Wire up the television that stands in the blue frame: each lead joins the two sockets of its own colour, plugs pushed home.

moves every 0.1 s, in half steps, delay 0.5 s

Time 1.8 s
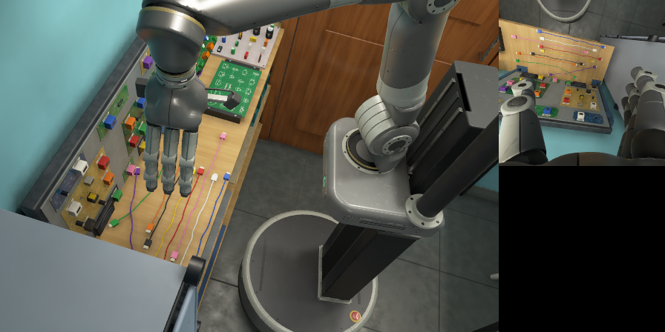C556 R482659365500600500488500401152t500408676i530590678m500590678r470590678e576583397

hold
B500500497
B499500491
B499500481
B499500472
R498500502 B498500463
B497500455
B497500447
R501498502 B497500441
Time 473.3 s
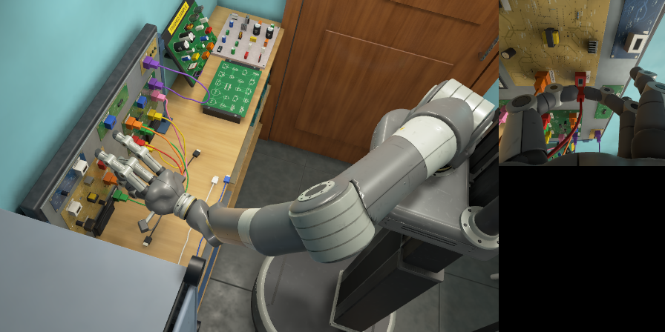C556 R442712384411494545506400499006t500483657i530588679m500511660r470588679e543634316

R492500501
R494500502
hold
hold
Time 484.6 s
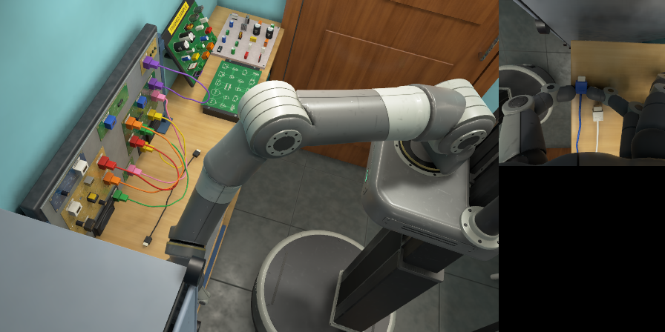C556 R482786329492598484404497528015t500478657i530621660m500517659r470624658e522627357

R500470500i500501499
R500482500i500504497m500497499r500497501
Ri500507495r500498501
hold
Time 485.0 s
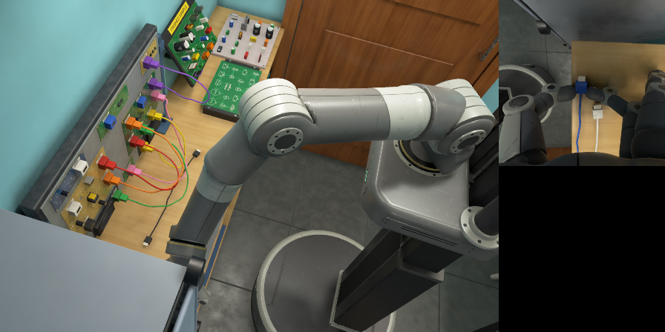C556 R482784329492598484404496528013t500479657i530611668m500516659r470615665e523625357

hold
R498482501501504502500i500505496r500501500
R494462500498510505500
R487446498495522510500
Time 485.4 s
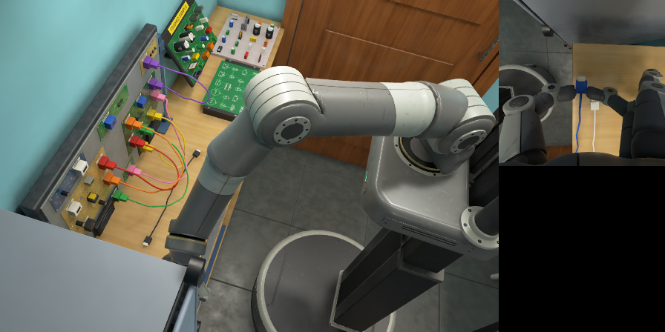C556 R482778329492598484404497528014t500479657i530607671m500516660r470607670e524619357

R478434499493534515500
R470428498491542522500m500496498
R463430499491548529500t500503499i500504497m500495498r500499500
R460438500494548530500i500502499r500497501
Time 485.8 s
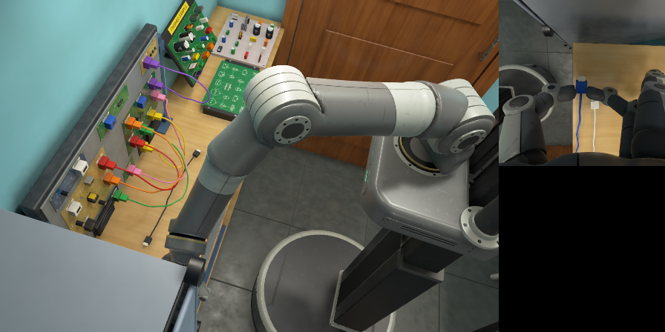C556 R482776329491598484405496530014t500479657i530610669m500516660r470606671e524618357

R458442502496548531500t500504499i500501499m500494497r500496502
R459448504497548533500i500500499m500493497r500493504e519482470
R458454507497546533500t500504498i500499501r500492504
R458460509499544532500t500505498i500494503m500492496
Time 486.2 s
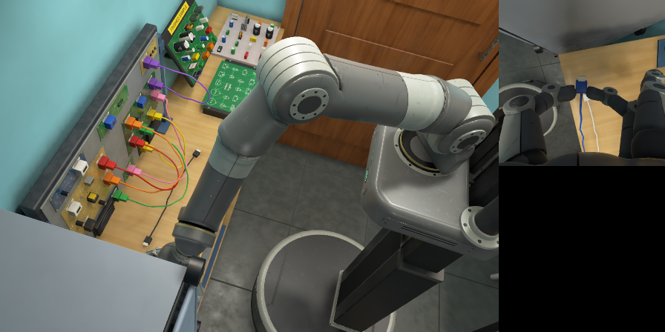C556 R477762329475595483416487552014t500479657i530609669m500516660r470607670e528605360

R459464511499540532500i500492504r500495502
R460470513498538535500i500495503
R461476516496536536500i500494503r500498501
R463482520492532537500i500494503
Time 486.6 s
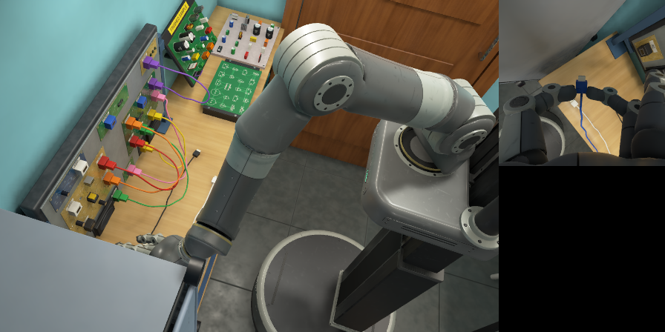C556 R467748330449586494446473580013t500479657i530609669m500516660r470603672e533598356

R463488522492528541500i500496502
R467498525492524543500i500496501
R471504526491520546500
R472508529491518550500i500497501r500499500
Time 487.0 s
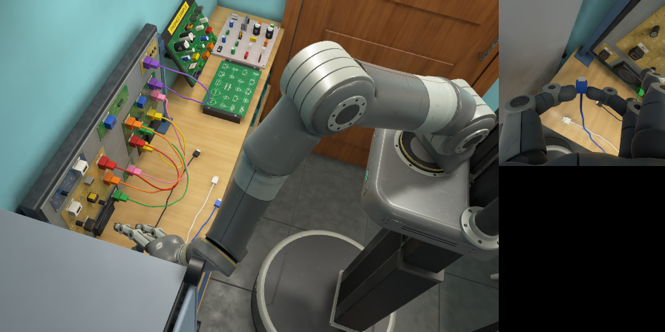C556 R457740333430570512481466592013t500480657i530602673m500516660r470596675e535599347

R472514529493518551500
R473520531496520553500
R474522529498520554500
R475522526501518549500
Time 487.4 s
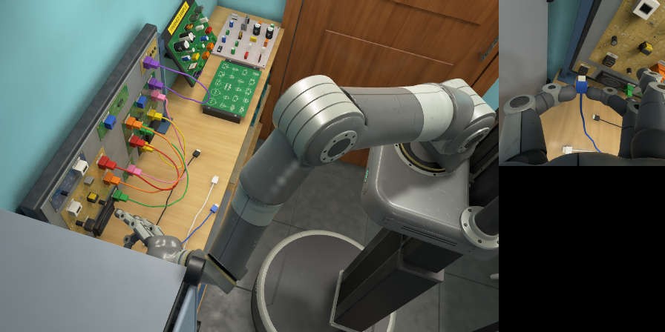C556 R449736338416549525512472595013t500480657i530597675m500516660r470595676e534609340

R475520524503518544500
R472516521506516534500
R468512518507514525500
R469506515505510515500t500504498m500493497
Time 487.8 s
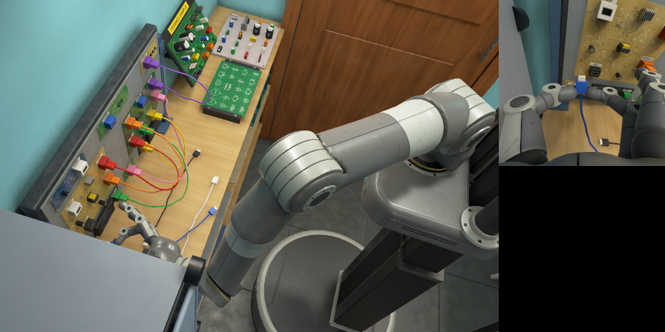C556 R443738345408516536534486593013t500480657i530595676m500516660r470594676e532632332

R474504511503504508500
R483500506
R494500502500500500500t500502499i500501499m500496498r500502500
Ri500506497m500496499r500506497
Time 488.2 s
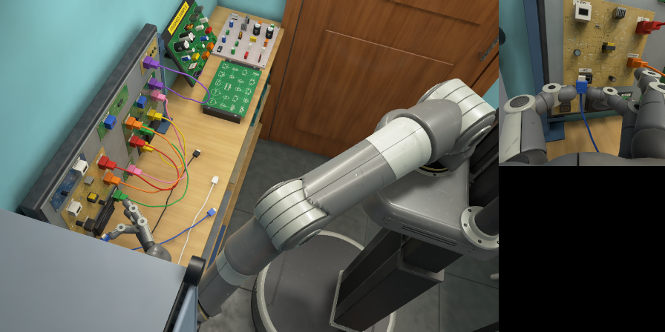C556 R437741351414486549549498587013t500480657i530595676m500516660r470594676e534660331

Ri500509496r500508496
Ri500509496r500508496
Ri500507497r500507497
hold
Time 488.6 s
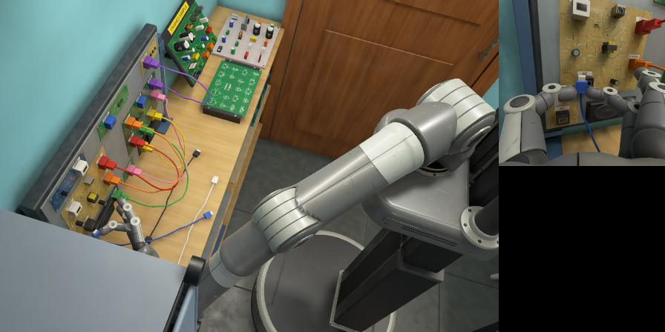C556 R431742353418478553554500584013t500480657i530595676m500516660r470594676e534671335

R499500503i500503498m500496498r500503498
R489498506499500498500i500502498r500503498
R483496511i500503498r500503498
R483494511i500503498r500503498
